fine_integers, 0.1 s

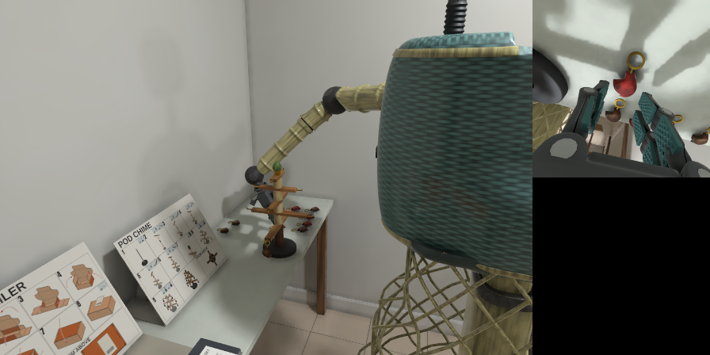R 680 -422 55, -50 -4 -87, 8 -100 -1, 47. Base. Camera 49 1016 803, 41 -85 -33, -91 -42 -4
67999,-42153,5522,30166,1297,-8112,4716,0,0,0

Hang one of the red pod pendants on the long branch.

67302,-42199,3562,30198,1170,-8125,4715,-2,1,3
